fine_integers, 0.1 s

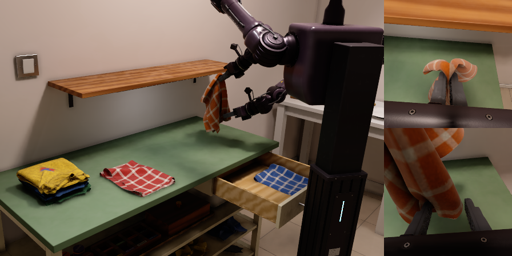R 535 178 928, 76 48 -44, 53 -85 0, 52. L 532 229 1111, 63 43 -64, 54 -84 -3, 6. Base. Camera -1186 856 1492, 91 -26 -33, -26 -97 4
53459,17782,92815,-23453,-6766,-14620,5204,53184,22933,111057,-25272,-7248,-11613,556,0,0,0

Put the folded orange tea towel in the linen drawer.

53540,18002,92812,-23452,-6759,-14622,6592,53190,22918,111067,-25268,-7244,-11618,720,-1,2,2
